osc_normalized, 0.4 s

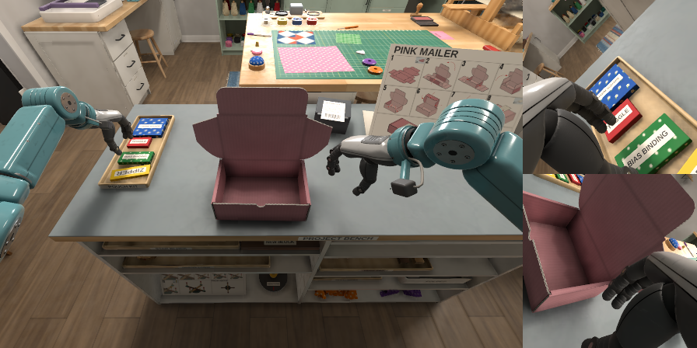R 481 -179 954, 5 3 -100, 82 57 6, 50, tips 15 14 125, 21 79 125, 4 79 126. L 690 410 877, 1 0 -100, -100 2 -1, 55, tips 15 -12 124, 21 -82 125, 4 -82 125. Base. Head 0 48. Camera 158 0 1330, 67 0 -74, 0 -100 0

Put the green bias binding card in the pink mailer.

[0.000, 0.000, 0.000, 0.000, 0.000, 0.000, -0.04, 0.000, 0.000, 0.000, 0.000, 0.000, 0.000, 0.000, 0.000, 0.000, 0.005, -0.025, -0.265, -0.001, 0.001, 0.041, -0.16, 0.000, 0.000, 0.000, 0.000, 0.000, 0.000, 0.000, 0.000, 0.000, 0.000, 0.000, 0.000, 0.000, 0.000]
